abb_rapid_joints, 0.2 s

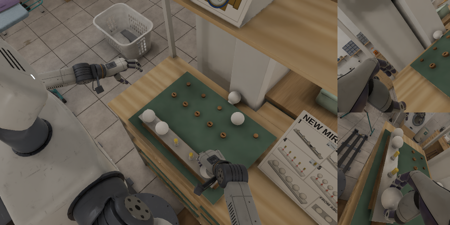R joints 29 60 -64 117 69 -44 -30, 372 -163 76, -1 -1 -100, 26 97 -1, 47, tips 15 15 124, 24 76 125, 6 76 125, -10 43 56, -22 42 51. L joints -37 54 7 120 20 -14 29, 437 353 136, 45 -11 -88, -86 20 -47, 71, tips 15 -4 124, 23 -90 125, 6 -90 125, -10 -40 66, -21 -39 60. Torso joints 872. Base. Camera 135 -373 1022, 27 45 -85, 74 -67 -12
T_ROB_R: MoveAbsJ [28.8,59.7,-63.8,116.9,69.5,-44.3,-29.7], vmax, fine, tool0;
T_ROB_R: g_MoveTo 46.5;
T_ROB_R: Set_thumb [14.6,14.7,124.3];
T_ROB_R: Set_index [24.1,76.1,125.1];
T_ROB_R: Set_middle [6.0,76.5,125.2];
T_ROB_R: Set_ring [-10.0,43.0,55.7];
T_ROB_R: Set_little [-21.9,41.9,50.9];
T_ROB_L: MoveAbsJ [-37.2,54.3,7.2,119.7,20.2,-14.1,29.5], vmax, fine, tool0;
T_ROB_L: g_MoveTo 71.1;
T_ROB_L: Set_thumb [14.8,-3.6,123.8];
T_ROB_L: Set_index [23.4,-89.6,125.5];
T_ROB_L: Set_middle [6.0,-89.9,124.9];
T_ROB_L: Set_ring [-9.5,-39.9,66.0];
T_ROB_L: Set_little [-20.9,-38.8,59.9];
Set_torso [871.8];
Set_base [0.0,0.0,0.0];

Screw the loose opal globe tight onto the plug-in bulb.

T_ROB_R: MoveAbsJ [13.9,57.6,-51.0,123.3,43.3,-46.4,3.2], vmax, fine, tool0;
T_ROB_R: g_MoveTo 31.6;
T_ROB_R: Set_thumb [15.3,31.7,121.6];
T_ROB_R: Set_index [23.5,68.5,123.5];
T_ROB_R: Set_middle [5.8,68.9,123.0];
T_ROB_R: Set_ring [-10.3,42.6,55.7];
T_ROB_R: Set_little [-21.4,41.5,51.2];
T_ROB_L: MoveAbsJ [-37.2,54.5,7.3,119.7,20.3,-14.2,29.5], vmax, fine, tool0;
T_ROB_L: g_MoveTo 71.5;
T_ROB_L: Set_thumb [14.7,-2.9,124.1];
T_ROB_L: Set_ring [-9.5,-39.9,65.8];
T_ROB_L: Set_little [-20.7,-38.8,59.9];
Set_torso [870.6];
